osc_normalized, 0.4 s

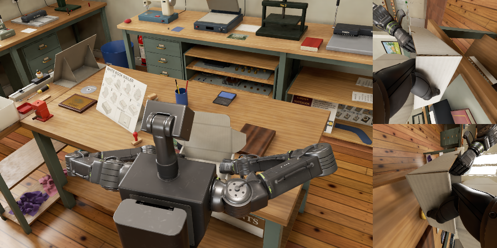R 446 -111 107, 65 -3 -76, -2 100 -6, 4, tips 14 26 104, 19 42 106, 4 42 104, -10 41 102, -23 40 91. L 441 118 105, 68 2 -74, -1 100 2, 4, tips 5 -26 104, 18 -42 105, 2 -43 107, -11 -43 102, -23 -45 91. Base. Camera -615 -325 1155, 76 29 -58, 30 -95 -7

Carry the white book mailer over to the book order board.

[0.005, 0.026, 0.000, -0.007, 0.003, 0.006, 1.00, 0.000, 0.000, 0.000, 0.005, 0.000, -0.006, 0.000, 0.000, 0.000, 0.000, 0.000, 0.000, 0.009, 0.001, 0.000, 0.008, 0.020, -0.006, -0.009, 0.002, 0.003, 1.00, 0.000, 0.000, 0.000, 0.000, 0.000, 0.000, 0.000, 0.000, 0.000, 0.000, 0.000, 0.000, 0.000, 0.000, 0.000, -0.037, -0.083, 0.005]
